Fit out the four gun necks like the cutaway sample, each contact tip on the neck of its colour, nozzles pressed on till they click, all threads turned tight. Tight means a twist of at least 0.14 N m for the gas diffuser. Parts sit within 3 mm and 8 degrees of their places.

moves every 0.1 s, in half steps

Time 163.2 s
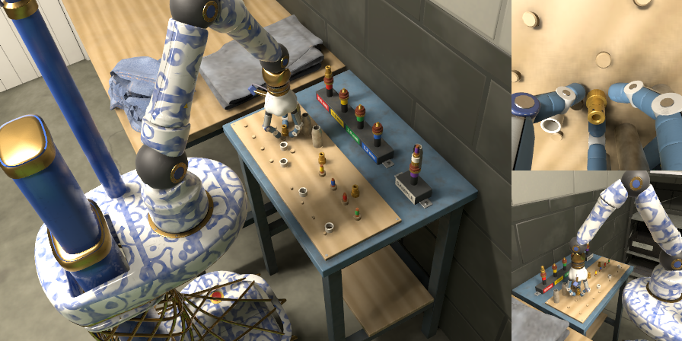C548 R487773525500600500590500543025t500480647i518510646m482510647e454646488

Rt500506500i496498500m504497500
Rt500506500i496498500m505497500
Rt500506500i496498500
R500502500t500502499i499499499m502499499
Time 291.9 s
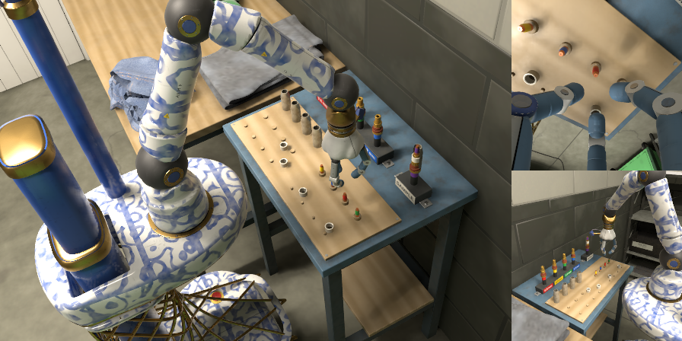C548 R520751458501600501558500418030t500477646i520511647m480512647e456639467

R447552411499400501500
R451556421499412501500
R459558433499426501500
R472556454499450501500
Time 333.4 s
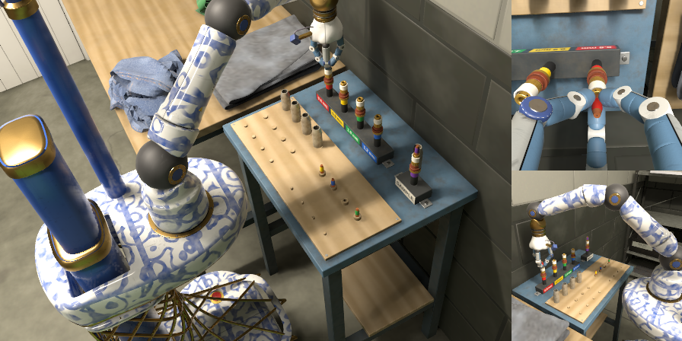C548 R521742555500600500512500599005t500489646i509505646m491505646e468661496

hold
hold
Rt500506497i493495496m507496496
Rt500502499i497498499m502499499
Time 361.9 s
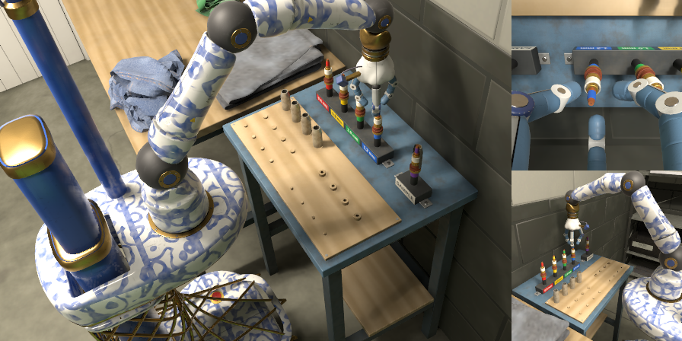C548 R543735502500600500506500600036t500474647i522513647m478513647e472649472

R407516525500488500500
R399538528501486501500
R399548528500486503500
R407554525499488501500
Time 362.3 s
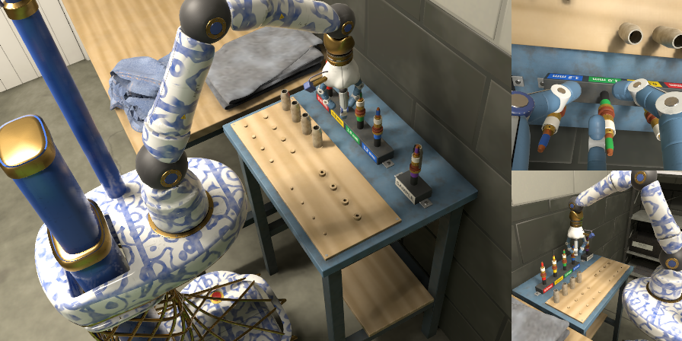C548 R523741508501600500497500600036t500474647i522513647m478513647e461642471

R414558523499488501500
R434558517501490501500
R461554509501494501500
R482540505
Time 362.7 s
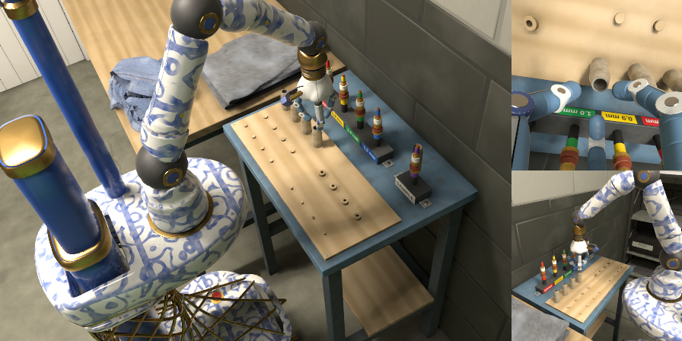C548 R509753512500600500490500600036t500474647i522513647m478513647e458642473

R493518502
hold
hold
R501500499
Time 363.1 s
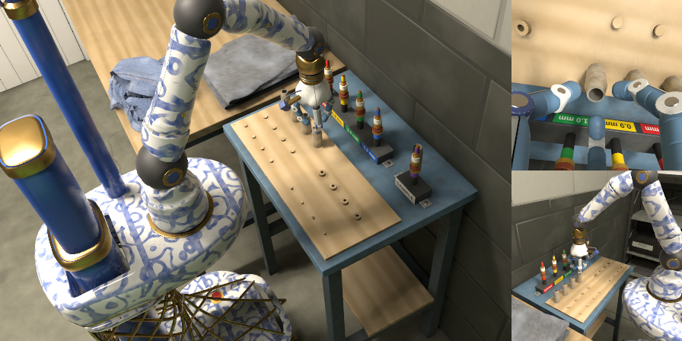C548 R509755512500600500490500600036t500474647i522513647m478513647e459642474

R501504499e497502509
R501512499
R500520500
R501528499
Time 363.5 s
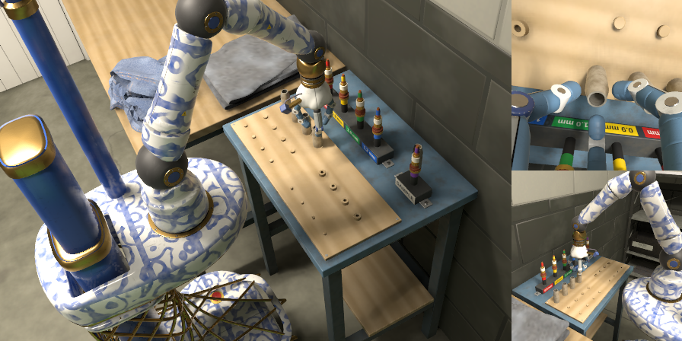C548 R509759512500600500490500600036t500474647i522513647m478513647e459643475

R500534497
R499538499
R500528500
R500514500
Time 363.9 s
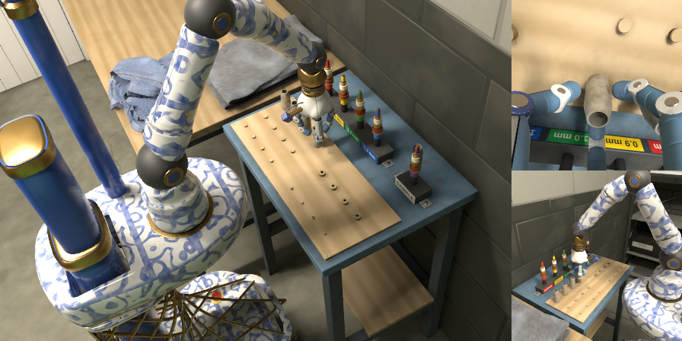C548 R509765512500600500490500600036t500474647i522513647m478513647e463646478

hold
hold
hold
Rt500505500i495498500m504497500
hold
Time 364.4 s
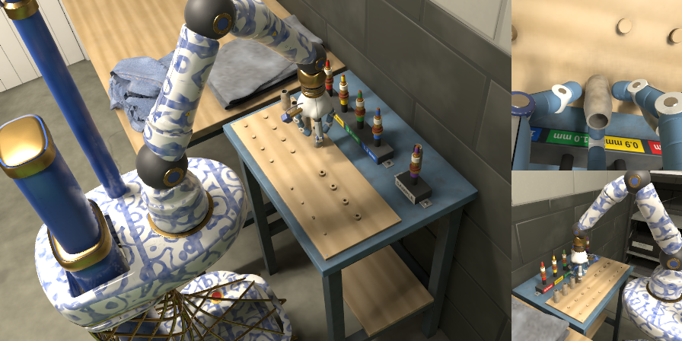C548 R509765512500600500490500600032t500476647i521512647m479512647e463646478

Rt500505500i495497500m505497500
Rt500505500i495497500m505497500
Rt500505500i499499500m505498500
Rt500503500m501500500
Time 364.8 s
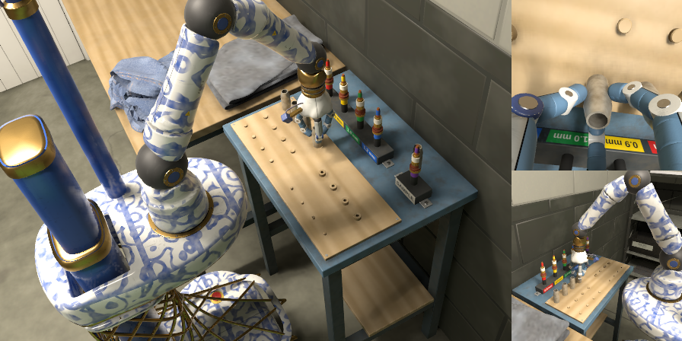C548 R509765512500600500490500600024t500481647i518511648m483510648e463646478

Rt500508496i487493494m512494494
Rt500515492i478487487m520488488
R500494500t500516491i477486486m521487486
R500482500m521488487
R500468500m520489488
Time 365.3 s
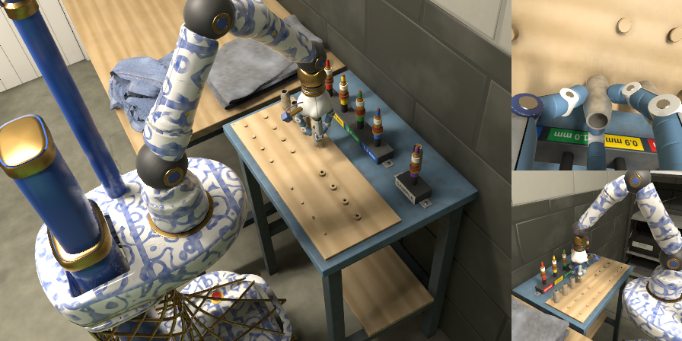C548 R509764512500600500490500600021t500482646i517510647m484509646e462645477

R500458500
R507446498t500516492i477486486m521489487
R518434495t500519490i475485483m524487485
R535426492t500521488i472483480m526486482
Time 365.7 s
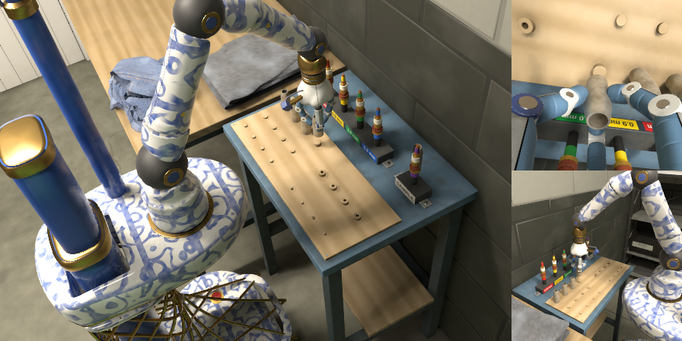C548 R510753511500600500490500600021t500482646i517510647m484509646e458642474

R553422487t500522488i471483479m527485481
R566424483
R574430480
R580436480
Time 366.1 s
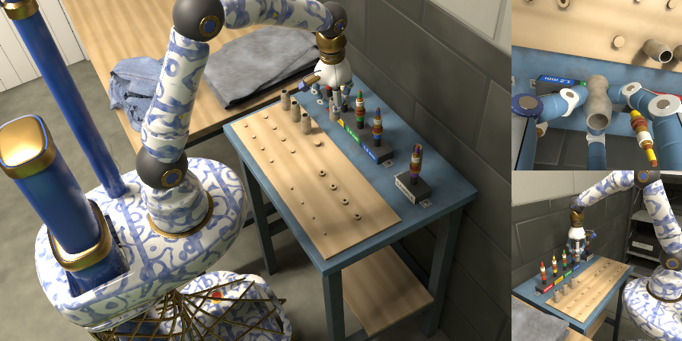C548 R523737508500600500490500600020t500482646i516510646m484509646e460642471

R583438479
R584444478
R587452475499498499500
R574480480
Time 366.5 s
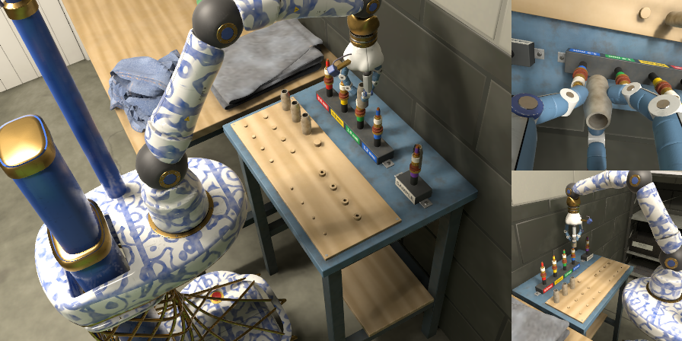C548 R540725503500600500490500600020t500482646i516510646m484509646e469647471

R548522487
R522546494
R507548498501500499500
R500532500
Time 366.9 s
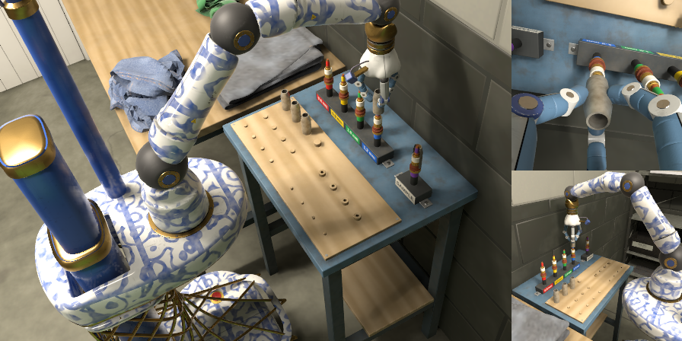C548 R547732501500600500490500599020t500482646i516510646m484509646e475651471

R500514500i472482480
R500502500
hold
hold
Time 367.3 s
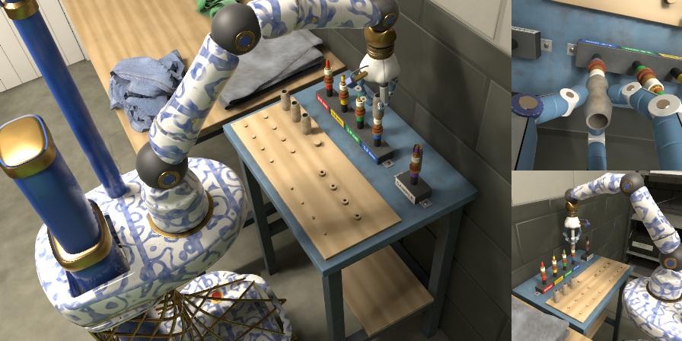C548 R547734501500600500490500599020t500482646i516510646m484509646e475651472

R499504499
R497508497
R497510497
R499510499
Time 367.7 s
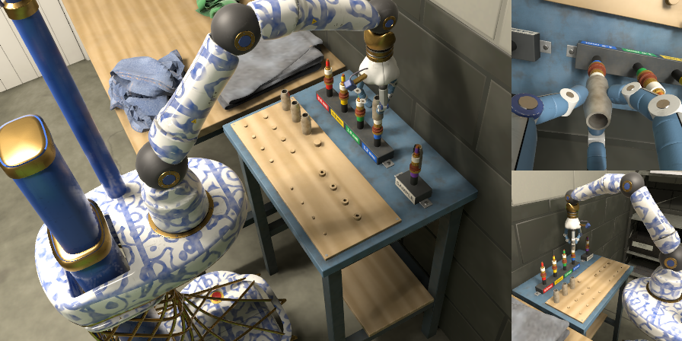C548 R547735501500600500490500599020t500482646i516510646m484509646e475651471

R500512500i472481480m528486482
R500514500
R500516500
R500518500
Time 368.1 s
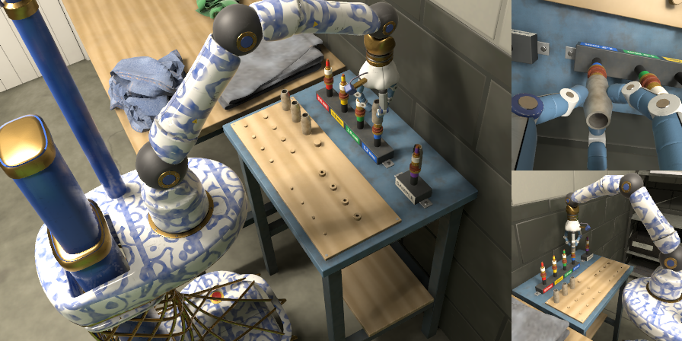C548 R547739501500600500490500599020t500482646i517509646m485509646e476652472

R500520500
R500522500
R499522499
R499524499
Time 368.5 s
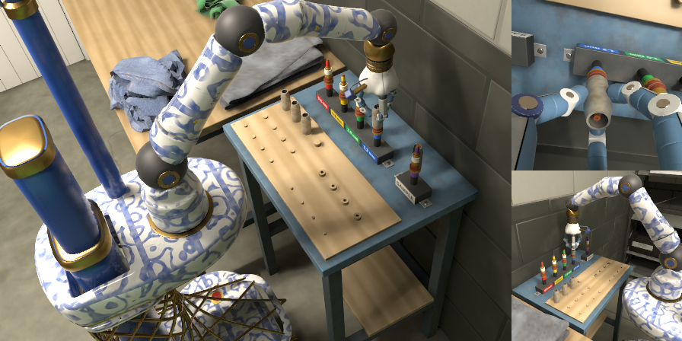C548 R547743501500600500490500599020t500482646i517509646m485509646e477653472

R500526500
R500526500
R500526500
hold
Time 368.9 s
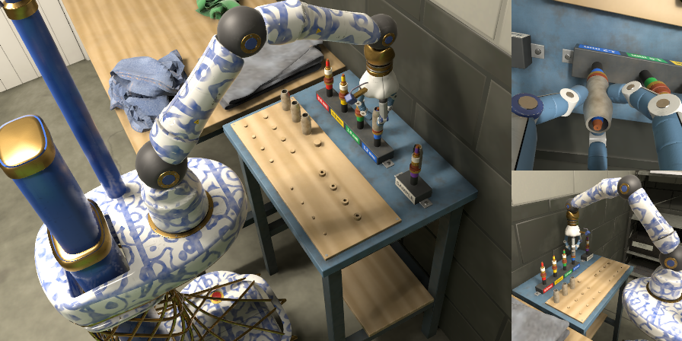C548 R547745501501600500490500599020t500482646i517509646m486510646e477654472

Ri471483480m526485483
hold
R499512499
R499504499
R499496499
R499494499
hold
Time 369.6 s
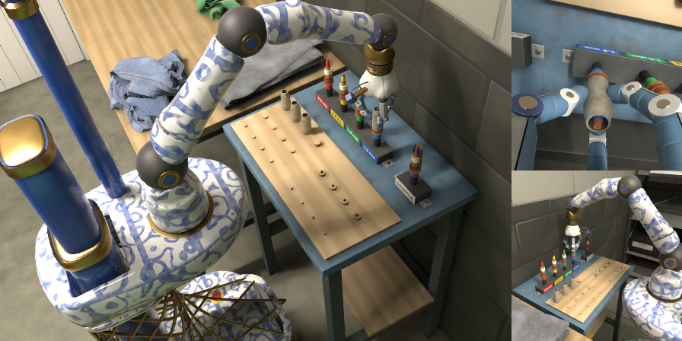C548 R547745501500600500490500599020t500482646i516510646m485510646e477654472

Ri471482479m526484482
hold
Rt500517492i477486486m520487488
R499498499t500506498i492495497m507496497
Rt500499500i501500500m500501500
R499498499i501501500m499501500
R499494499t500498499i501501499m499501499
R500474500t500498499i501501499m499501499
R496452502t500494500i505502500m496502500
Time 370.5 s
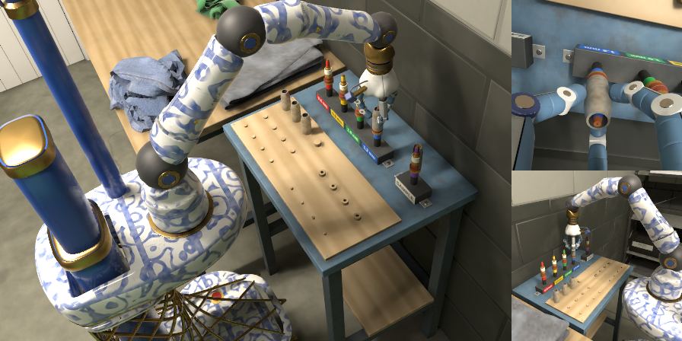C548 R547744501500600500490500599026t500480646i518511647m482511646e477653472

R479440510500502500500m495502500
R458444524
R430472539499504501500i501501500
R409502549499504501500
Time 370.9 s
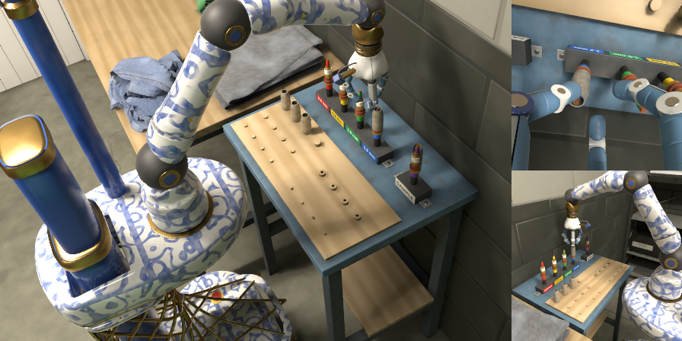C548 R539733506501600500491500600036t500474646i523513647m478513646e469647472

R398522555500504500500
R398530555500506500500
R401540552500506503500
R405548551500506503500
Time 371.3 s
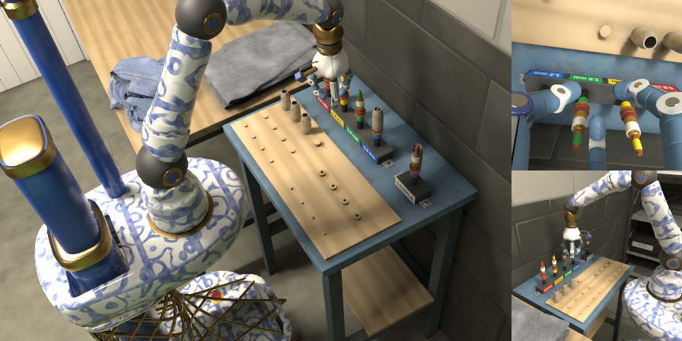C548 R518739517501600500495500600036t500474646i523513647m478514646e459642474

R413554545
R426558537500504500500
R451560525
R475554512
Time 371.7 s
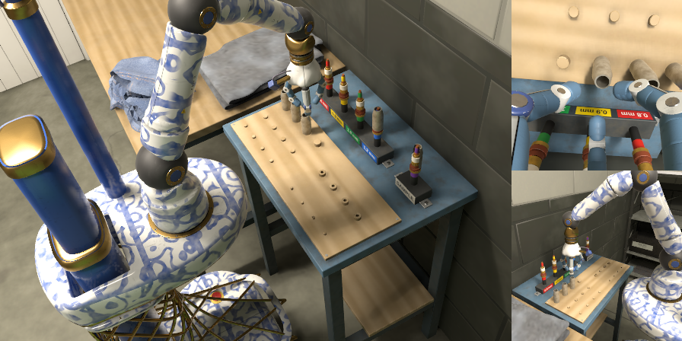C548 R504750524501600500498500600036t500474646i523513647m478514646e456643479

R492532503
hold
hold
hold
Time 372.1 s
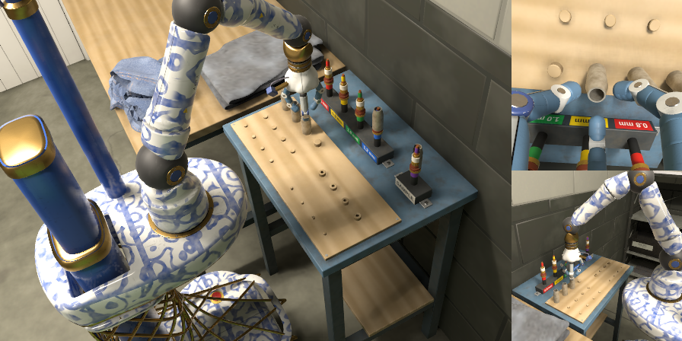C548 R502755525500600500498500600036t500474646i523513647m478514646e457644480

R500508500500502500500
R500516500
R500526500
R500532500e509512517
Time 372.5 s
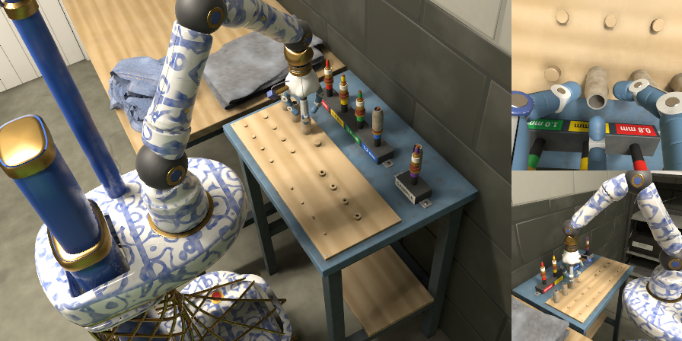C548 R502759525500600500499500600036t500474646i523513647m478514646e458645481

R500536500e510512518
R499532499e510512515
R501520499
hold
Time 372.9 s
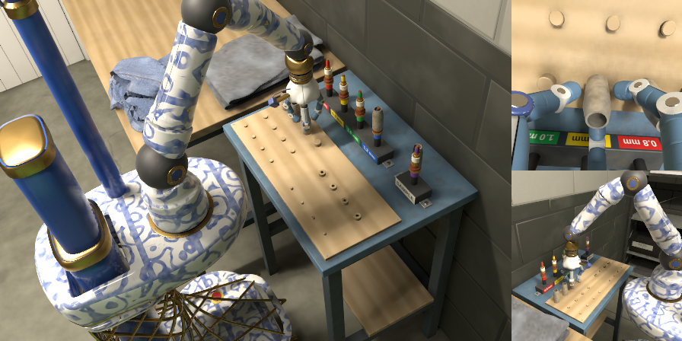C548 R502765525500600500499500600036t500474646i523513647m478514646e460647484

R500500500
hold
Rt500502500i497498500m501499500
Rt500504500i495497500m503498500
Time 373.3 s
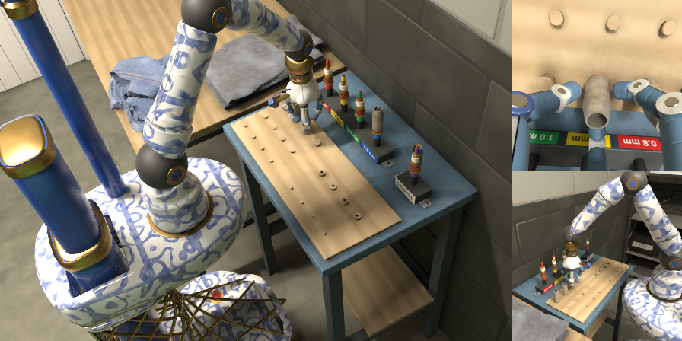C548 R502765525500600500499500600035t500475646i521513647m478513646e460647484

Rt500504500
Rt500504500i495497499m503498500
Rt500504500i495497499m503498500
Rt500504500i496497500m503498500
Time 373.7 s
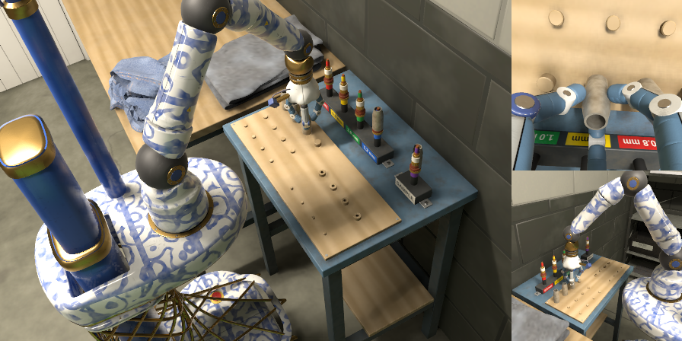C548 R502765525500600500499500600025t500480647i517510647m481511646e460647484

Rt500499500i501500500m504498500
Rt500503499i495497498m504497499
Rt500513494i484490490m515491492
Rt500518491i478487486m519489488
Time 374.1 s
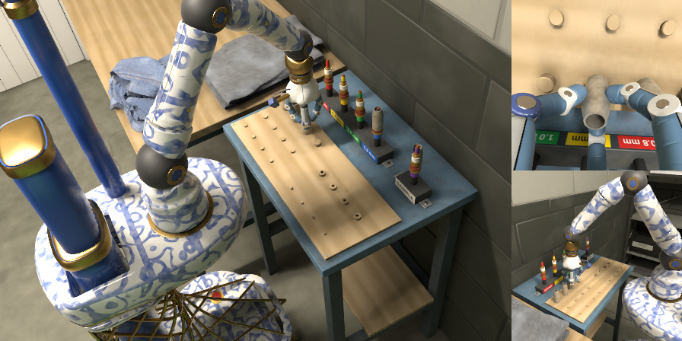C548 R502765525500600500499500600022t500481646i515509646m483510646e460647484

R500498500t500517492i480488488
R500488500
R500474500m518489489
R500462500
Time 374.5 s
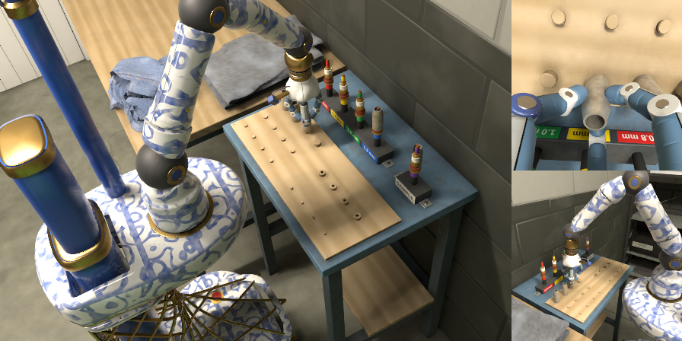C548 R502762525500600500499500600021t500481646i515509646m484510646e459646483

R501452499
R508438500t500518491i478488486m520487487
R518426498t500520490i475486484m523485485
R535420495t500522488i473485481m525484482
